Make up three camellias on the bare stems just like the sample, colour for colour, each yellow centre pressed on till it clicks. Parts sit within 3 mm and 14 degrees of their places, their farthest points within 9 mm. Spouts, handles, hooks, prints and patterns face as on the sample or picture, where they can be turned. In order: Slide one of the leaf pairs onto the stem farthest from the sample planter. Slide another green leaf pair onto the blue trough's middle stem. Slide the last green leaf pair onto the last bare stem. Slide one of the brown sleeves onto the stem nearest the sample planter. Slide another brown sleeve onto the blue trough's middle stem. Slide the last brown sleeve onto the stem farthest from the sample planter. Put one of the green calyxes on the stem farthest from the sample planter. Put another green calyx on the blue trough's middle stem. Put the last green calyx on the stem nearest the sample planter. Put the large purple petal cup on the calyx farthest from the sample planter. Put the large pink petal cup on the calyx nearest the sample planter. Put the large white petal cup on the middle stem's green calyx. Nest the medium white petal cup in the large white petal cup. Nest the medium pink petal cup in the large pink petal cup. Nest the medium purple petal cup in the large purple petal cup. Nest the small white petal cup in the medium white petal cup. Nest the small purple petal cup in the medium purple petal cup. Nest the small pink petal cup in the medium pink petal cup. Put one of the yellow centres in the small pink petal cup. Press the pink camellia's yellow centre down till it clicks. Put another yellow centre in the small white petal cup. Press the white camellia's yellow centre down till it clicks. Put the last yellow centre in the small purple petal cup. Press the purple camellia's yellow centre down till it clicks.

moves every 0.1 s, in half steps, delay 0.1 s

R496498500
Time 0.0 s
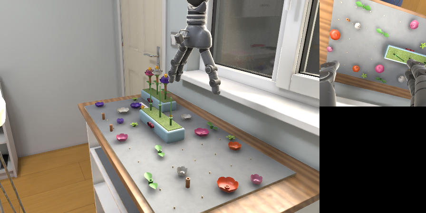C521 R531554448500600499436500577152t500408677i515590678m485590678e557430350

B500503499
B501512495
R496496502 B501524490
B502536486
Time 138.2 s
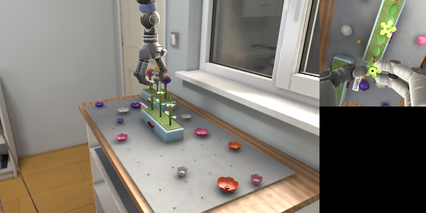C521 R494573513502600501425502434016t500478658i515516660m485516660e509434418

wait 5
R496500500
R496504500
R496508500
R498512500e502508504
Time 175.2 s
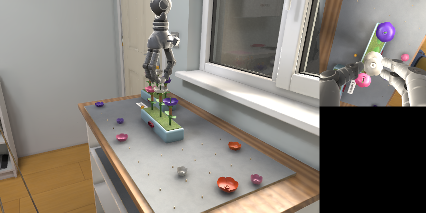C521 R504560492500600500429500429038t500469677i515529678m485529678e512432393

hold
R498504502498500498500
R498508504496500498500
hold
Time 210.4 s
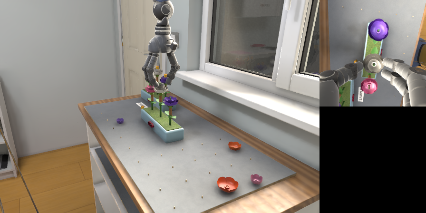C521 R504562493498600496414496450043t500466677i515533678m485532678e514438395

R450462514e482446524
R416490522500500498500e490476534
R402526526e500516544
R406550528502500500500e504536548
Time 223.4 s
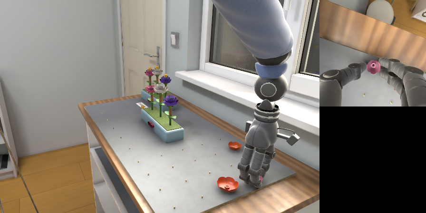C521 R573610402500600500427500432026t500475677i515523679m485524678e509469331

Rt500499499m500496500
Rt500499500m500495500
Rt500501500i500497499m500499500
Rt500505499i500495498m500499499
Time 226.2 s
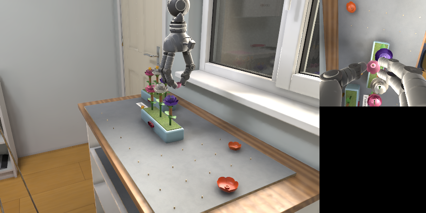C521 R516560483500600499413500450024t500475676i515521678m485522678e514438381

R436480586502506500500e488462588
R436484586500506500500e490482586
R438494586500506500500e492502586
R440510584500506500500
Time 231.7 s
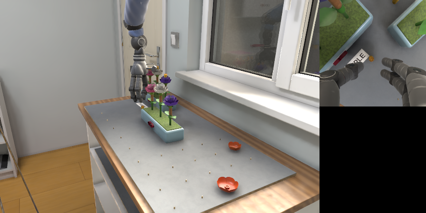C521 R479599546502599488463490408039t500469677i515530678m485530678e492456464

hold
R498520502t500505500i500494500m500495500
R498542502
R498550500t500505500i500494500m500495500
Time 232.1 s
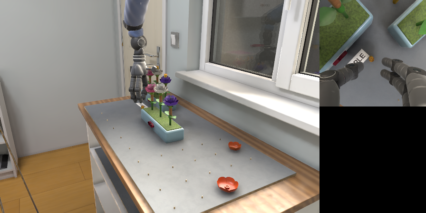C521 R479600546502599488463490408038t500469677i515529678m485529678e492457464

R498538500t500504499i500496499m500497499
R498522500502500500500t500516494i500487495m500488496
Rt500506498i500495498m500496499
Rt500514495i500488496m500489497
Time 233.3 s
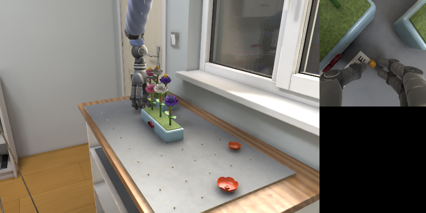C521 R479609546502599489463490408021t500478676i515521678m485521678e492463465

Rt500499501i500501501m500500501
R498498502
Ri500503501
Rt500501500i500498500m500498500
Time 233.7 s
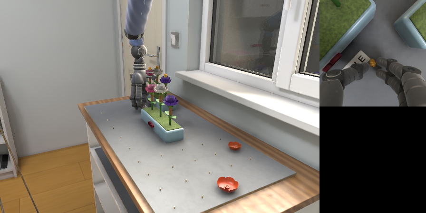C521 R479609546502599489463490408016t500480676i515519678m485519678e492463465

Rt500505500i500495500m500495500
Rm500495500
Rt500504500i500495500m500495500
Ri500498500m500495500
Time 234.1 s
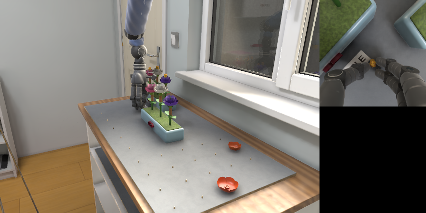C521 R479609546502599489463490408010t500483677i515516678m485515678e492464465

Rt500499500i500500499m500495500
Rm500495500
Rm500494500
Rt500504499i500496499m500499499
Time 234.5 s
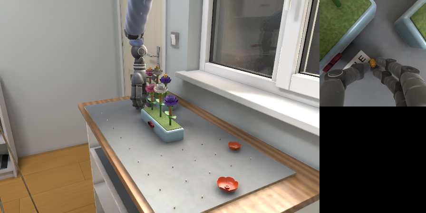C521 R479609546502599489463490408008t500482677i515516678m485510678e492463465

Rt500506498i500495499m500498498
hold
R498484500i500495499
R498466498e498478500
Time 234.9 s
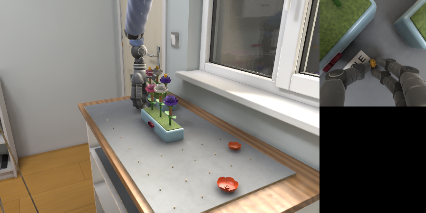C521 R479608546502599489463490408004t500485676i515515678m485507676e492463465

R502442490500510500500i500494498e506464486
R506420480500522500500e516456468
R514408466500528500500
R520402454498530500500
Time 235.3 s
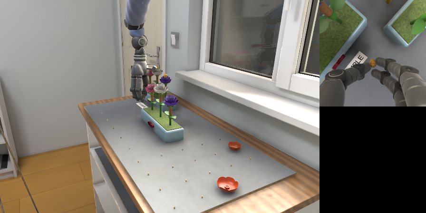C521 R480596543501599489453491412004t500485676i515515678m485507676e494455461

R522406448498532502500
R524406444498534502500
R526412442498532500500e526452426
R526414440498532500500e522452426
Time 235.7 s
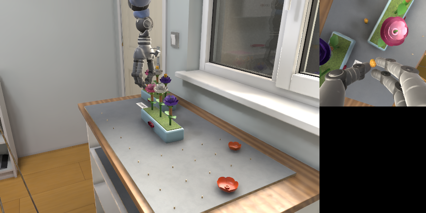C521 R485576532498599489434491425004t500485676i515515678m485507676e501444446

R530422432498532500500e524462418
R532436428498530502500e520462420
R524476444498524502500e508466450
R512516470498518500500e502490484
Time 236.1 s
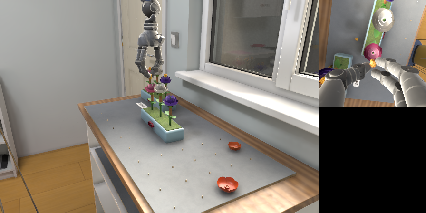C521 R492561517496599490419491442004t500485676i515515678m485507676e506434427

R502526490498510500500
hold
R498498500
hold
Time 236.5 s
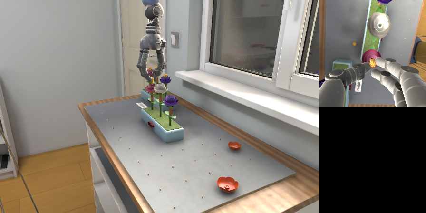C521 R493565515495599490416490447004t500485676i515515678m485507676e506433425

hold
hold
R498502502504500502500
R498506502506500502500
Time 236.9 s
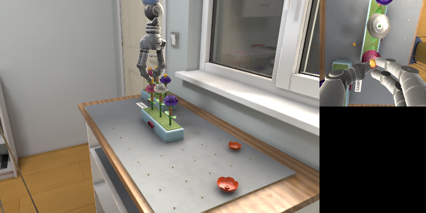C521 R493565514495599490416490447004t500485676i515515678m485507676e506433425

R498506500506502502500
hold
R496498502500500500500
R496496502
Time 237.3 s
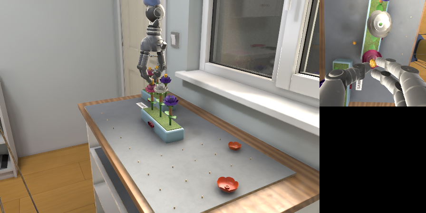C521 R494566514493600493415491448004t500485676i515515678m485507676e508435421

hold
R498500500
R498504500
R498506500498500502500
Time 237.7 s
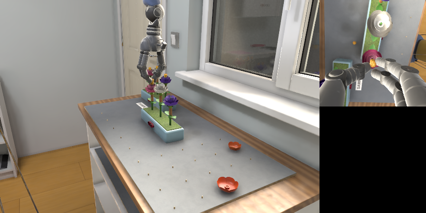C521 R494567515493600493415491448004t500485676i515515678m485507676e508434422

R496504500
R496504502500500500500
R496502502
R498500500
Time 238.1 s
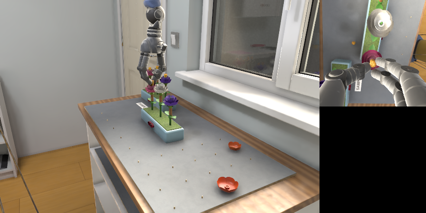C521 R493568515493599492416490448004t500485676i515515678m485507676e508436422

hold
hold
hold
R496498502t500501500i500497499
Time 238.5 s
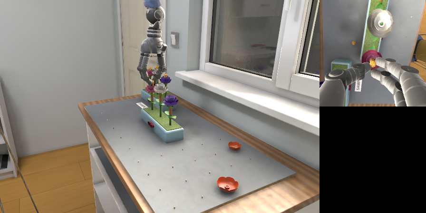C521 R494568514493599492415490448004t500485676i515515678m485507676e508436422

Rt500499500i500499500
Rt500498500i500502500m500502500
Rt500497500i500503500m500503500
Rt500496500i500504500m500505500
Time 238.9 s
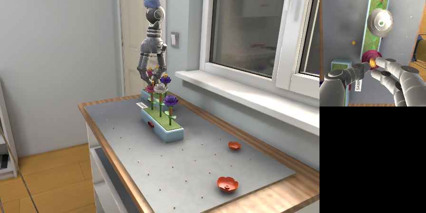C521 R493568515493599492415490448007t500483676i515516678m485508676e508436422

Ri500504500
Rt500498500i500502500m500508501
Rm500507501
R498490500m500506501
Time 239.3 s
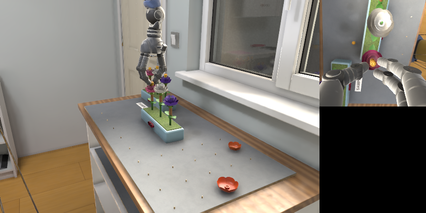C521 R494569515493599492415490448015t500480676i515520678m485515677e508436422

R498476500m500504501
R490470494504500496500
R480474480508500492500
R476488474510498490500
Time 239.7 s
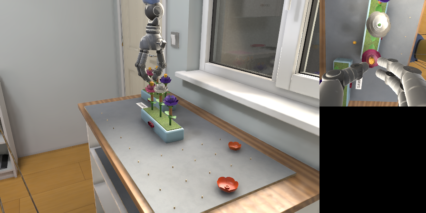C521 R493564514495600494415492447017t500480676i515520678m485519678e508434420

R480504480508498490500
R488512488506500494500e504506488
R494514498
R496512502t500499500
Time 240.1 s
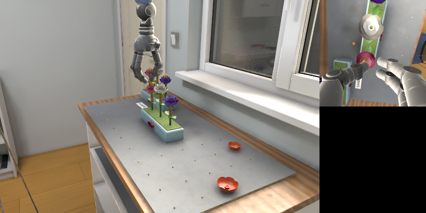C521 R490565510500600500415500447017t500480676i515520678m485519678e509432414

R496518500t500498501
R496522500
R496524498
R494528498t500496503
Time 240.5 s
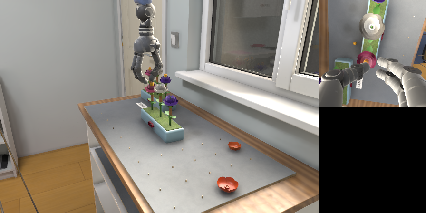C521 R490566510502600501415502447015t500482674i515520678m485519678e509433414

R494532498t500495504
R494534498t500494505
Rt500492505
Rt500491506
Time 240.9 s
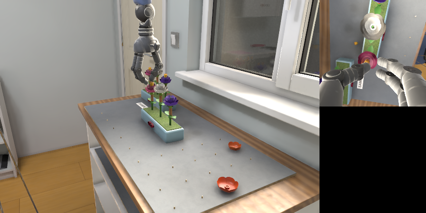C521 R491566510503600502415503447013t500484674i515520678m485519678e509433414

Rt500489506
hold
Rt500488507
R492518496t500483507i500503500m500504500
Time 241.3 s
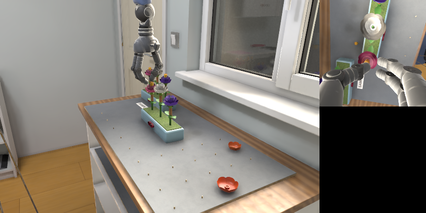C521 R491566510503600502415504447013t500483674i515520678m485519678e509433414

R492494496t500481507
R498474504496508506500t500481505
R506458518496522504500t500485503e492482512
R512454530496532502500t500504497
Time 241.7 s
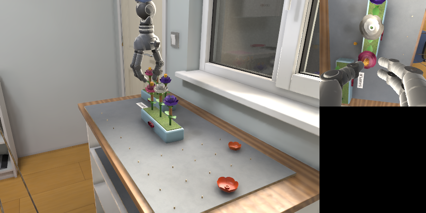C521 R491563511501600500413501451034t500466681i515522678m485523678e509432414

R514466540496536502500t500510496
R520478544496538500500t500511496
R524484544496538500500
R524488548496536500500
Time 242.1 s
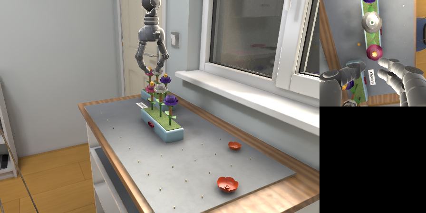C521 R495556519500600497403499476026t500474677i515523678m485523678e507430420

R524490548496538500500
R522492548498538500500e488512548
R522494546498536500500e480494550
R524496546498536500500e474488556
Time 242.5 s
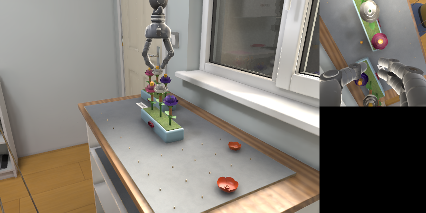C521 R501555529498600495400498504025t500475677i515523678m485523678e505432429

R524496548498538500500
R524498548498538500500
R524504546498536500500e484524552
R524506544498536500500e478514556
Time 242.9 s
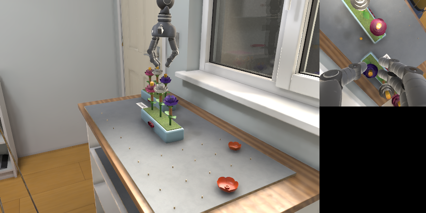C521 R507555541495600494406497535025t500475677i515523678m485523678e499433442

R522508546498538500500e476516556
R522510546498538500500e480530554
R522514544498536500500e484544552
R524516542498538502500e484548550
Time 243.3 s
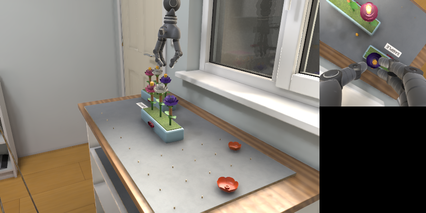C521 R513557550492599493420497559025t500475677i515523678m485523678e495438453

R522522542500538502500
R522526540500538502500
R518530538498536502500
R516532534498536500500e474540548
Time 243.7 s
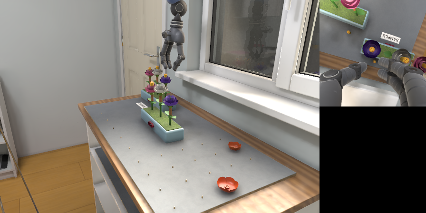C521 R518563559487599495440497580025t500475677i515523678m485523678e491448463

R514538530500538500500e478536540
R512540524500538502500
R510546520500538502500
R506548514502536502500
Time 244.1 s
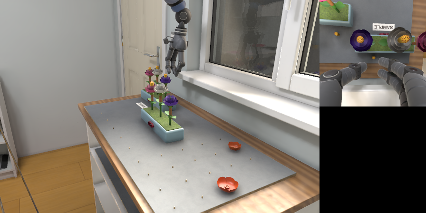C521 R521571564485599497461497592025t500475677i515523678m485523678e489454468

R502550508502536502500
R500560504500530500500
R498582502500518500500
R496588502
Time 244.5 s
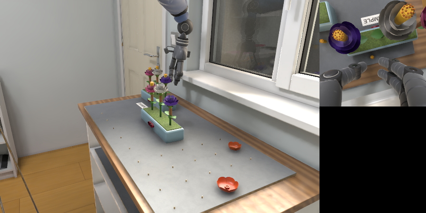C521 R522587566483599501485496599025t500475677i515523678m485523678e489470469

R496578500
R496552500
R498522498
hold
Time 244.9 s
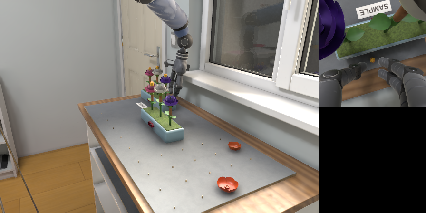C521 R522599566483599501485496599025t500475677i515523678m485523678e488478471

R496496498
hold
hold
R494520500500496498500
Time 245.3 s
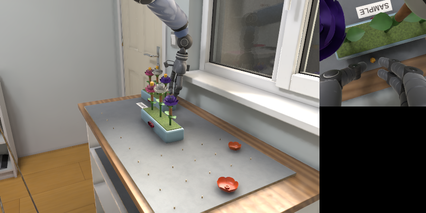C521 R522599566483599502485496599025t500475677i515523678m485523678e488478470

R492542502500492498500
R492550502
R496542502
R496524500
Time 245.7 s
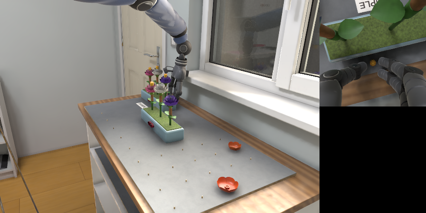C521 R521608567484599501482496598025t500475677i515523678m485523678e486483473

hold
hold
hold
hold
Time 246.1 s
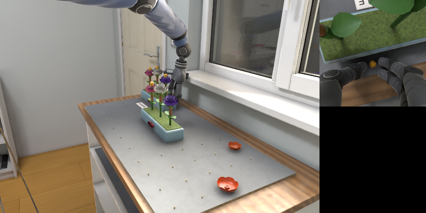C521 R521610567484599501482496598025t500475677i515523678m485523678e485486473

hold
R496498498
R496498496
hold
R496498498
hold
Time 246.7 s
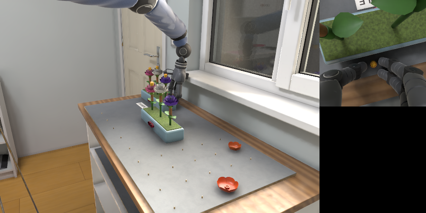C521 R521610566484599501482496598025t500475677i515523678m485523678e485485473

hold
Rt500505500i500494500m500495500
hold
Rt500505500
Rt500505500i500494500m500495500
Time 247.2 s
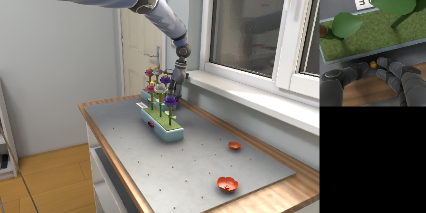C521 R521610566484599501482496598016t500480677i515518678m485519678e485486473

Rt500505500i500494500m500495500
Rt500505500i500494500m500495500
Rt500501500i500499499m500495500
Rt500499500m500495500
